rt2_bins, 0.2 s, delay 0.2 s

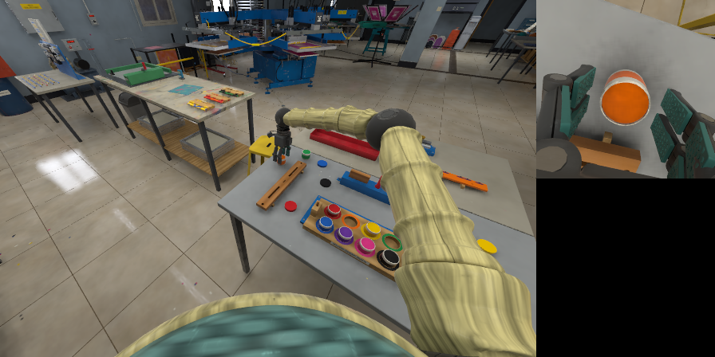R 968 -147 51, 0 0 -100, 76 -65 0, 72. Base. Head -4 43. Camera 133 -7 679, 72 -6 -69, -8 -100 0

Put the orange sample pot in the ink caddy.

0 127 129 127 128 128 128 91 128 128 128 128 128
